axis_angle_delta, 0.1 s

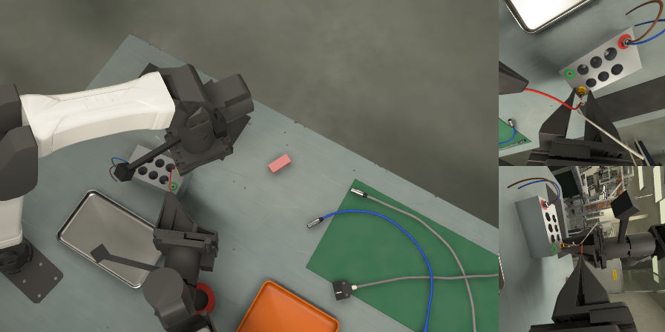R 308 121 112, 83 54 -11, 9 6 99, 0. L 372 161 64, 1 0 -100, 45 89 0, 22. Camera 198 -151 962, 27 23 -94, 64 -77 0

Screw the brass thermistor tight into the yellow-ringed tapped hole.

right position: 0.0 0.0 0.0; rotation: 0.33 -0.74 0.58 0.1
left position: -0.1 -0.1 0.0; rotation: 0.00 0.01 1.00 9.5
